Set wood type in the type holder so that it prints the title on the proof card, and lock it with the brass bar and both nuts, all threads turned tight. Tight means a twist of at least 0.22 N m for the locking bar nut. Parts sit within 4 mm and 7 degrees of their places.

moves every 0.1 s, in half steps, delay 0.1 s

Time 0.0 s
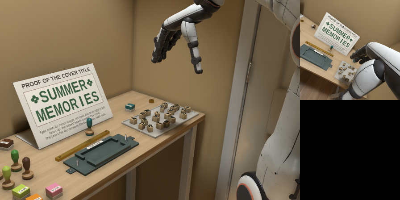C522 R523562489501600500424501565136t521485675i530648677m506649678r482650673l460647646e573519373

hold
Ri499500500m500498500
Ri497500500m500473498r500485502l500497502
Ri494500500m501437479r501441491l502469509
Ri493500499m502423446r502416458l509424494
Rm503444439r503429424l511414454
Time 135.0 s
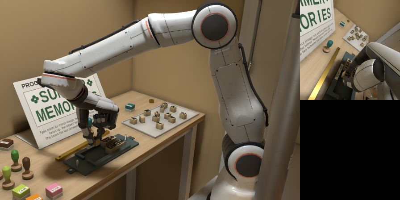C522 R460626479503600503560496580004t522548677i523583678m509564589r486561579l469560572e538523436

R503506499498504499500
R503512499498504499500
R503518499
R502520501
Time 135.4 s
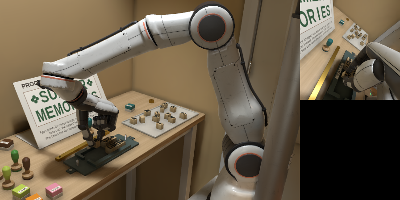C522 R461628479504600502562496578004t522548677i523583678m509564589r486561579l469560572e536524437

R502516501
R502510501
R502506501
R502504501
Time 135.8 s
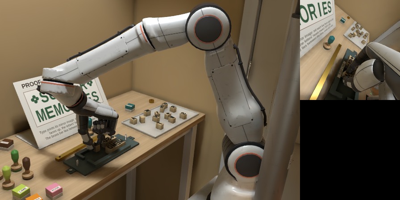C522 R460632479504600502562496578004t522548677i523583678m509564589r486561579l469560572e535525437

R501504503
hold
R502500501t501507498i501492498
Rt500502499i500497499
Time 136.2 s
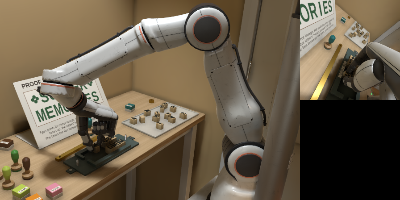C522 R460632479504600502562496578004t522548677i523583678m509564589r486561579l469560572e534525437

Rt500499500i500501500
Rt500499500i500501500
Rt500499500i500502500
Rt500498500i499502500
Rt500496500i499505500
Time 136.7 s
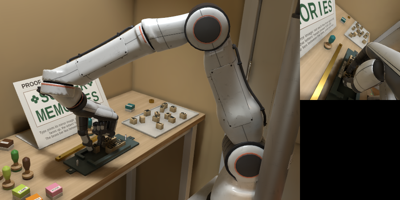C522 R460632479504600502562496578007t522546677i522585678m509564589r486561579l469560572e534525437

Rm500499502r500499501l500499501
Rt500499500m500497505r500498506l501497504
Rm500496508r500498505l502495506
Rm499499509r500498509l501498505
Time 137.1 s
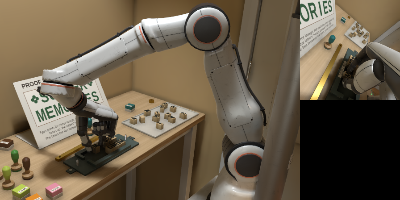C522 R460632479504600502562496578012t521543677i522589679m510562593r486559583l469558575e534525437

Rr500500506l500499503
Rm500500505r499500505l500500502
Rm500500503r500500503l501500502
Rm500500503r500500503l501500502
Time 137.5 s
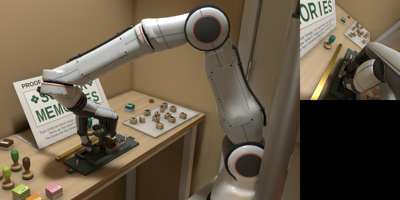C522 R460632479504600502562496578011t522543677i522590679m509561600r486558590l469556579e534525437

R502498501m500501503r500500502l501500502
R502488501m500501503r500499502l500500503
R502474501t500498500i500501500
R502462501t500493500i500507500l500500503
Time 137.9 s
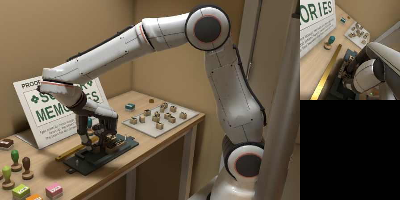C522 R460631479504600502562496578011t522543677i522590679m509561604r486558593l470556583e534525437

R505460503t500489500i500511500
R512474519500502500500
R522488538500504500500
R536498566500506500500t500498500
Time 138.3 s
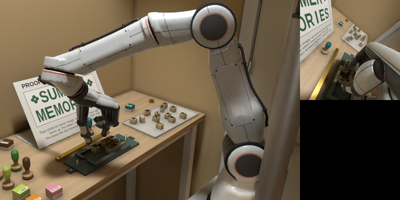C522 R463624484503600502563496577027t521533677i522600679m509562605r486557594l470555585e538523438

R546498584500508500500
R553498597502510501500
R554498600502510501500
R555498601503508499500
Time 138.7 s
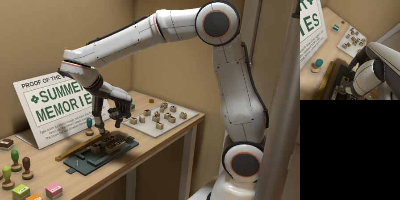C522 R473624503503600501568497573028t521532677i522601679m509562605r486557594l470555585e543522442

R558500604503508499500
R556500603503510499500
R555498601503510499500
R554498602504510500500
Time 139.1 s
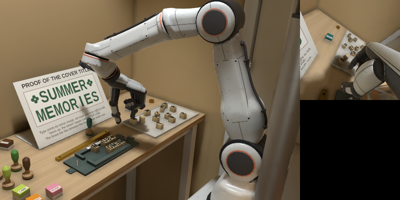C522 R484624523503600501573497569028t521532677i522601679m509562605r486557594l470555585e544522446

R556498603504508500500
R556500603503508499500
R554500600504510500500
R546504584505508499500
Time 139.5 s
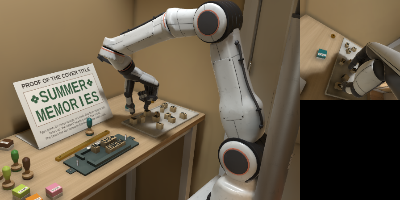C522 R497624548503600501578497563028t521532677i522601679m509562605r486557594l470555585e544525456

R537510565504506498500
R522514542
R510514519
R504508505
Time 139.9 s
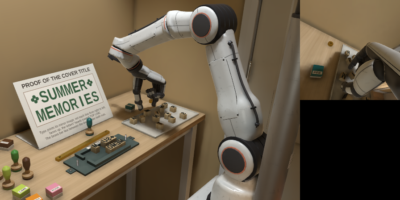C522 R503627558504600501579496561028t521532677i522601679m509562605r486557594l470555585e542527462

hold
hold
R501498498502502501500
hold
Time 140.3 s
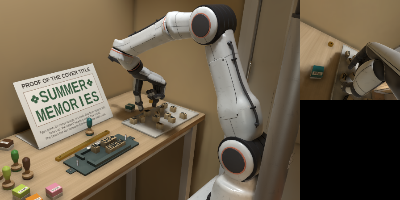C522 R503628558504600502579496561028t521532677i522601679m509562605r486557594l470555585e542527462

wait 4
R501498498
hold
hold
hold
R501504498500502500500t500506500i499493500
R499510497500506500500
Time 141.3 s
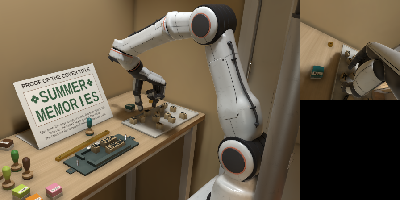C522 R503628558504600502580496560027t521533677i522600679m509562605r486557594l470555585e542527462

R499516497500506500500t500506500
R501520498500504500500t500504499i500494499l501500499
R501518498t500502500i500499500l501500500
R501512498
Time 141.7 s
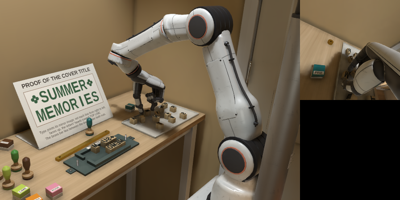C522 R502632558504600502582496557017t522539676i521593678m509562605r486557594l470555585e540528463

Ri500501500
R503500499
Rt500503500i501495500
Rt500506500i501494500
Ri500494500
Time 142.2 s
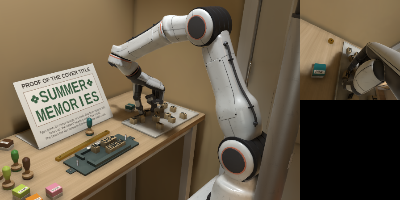C522 R502633558504600502582496557014t522541677i522591679m509562605r486557594l470555585e540529464

Rt500505500i500493500
Rt500502499i500496499
Rt500506498i501493498m500500498r500500498l500500498
Rt501510497i502490496m500499495r500500496l500500496
